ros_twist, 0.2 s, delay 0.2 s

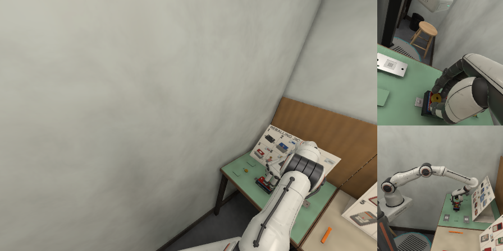R 409 -469 64, -2 4 -100, -11 99 4, 19, tips 22 47 177, 35 87 179, 8 87 178, -15 61 79, -31 60 73. Base. Camera 28 138 840, 82 -14 -56, -17 -99 0

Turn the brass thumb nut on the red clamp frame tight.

twist: {linear: {x: 0.007, y: 0.003, z: 0.001}, angular: {x: 0.01, y: -0.02, z: 1.90}}
gripper: {position: 0.027}
thumb: {thumb_x: -0.001, thumb_y: -0.006, thumb_z: 0.000}
index: {index_x: 0.000, index_y: 0.009, index_z: 0.000}
middle: {middle_x: 0.000, middle_y: -0.005, middle_z: 0.000}
ring: {ring_x: 0.002, ring_y: -0.007, ring_z: 0.012}
little: {little_x: -0.003, little_y: -0.005, little_z: 0.010}
cmd_vel: {linear: {x: 0.000, y: 0.000}, angular: {z: 0.00}}
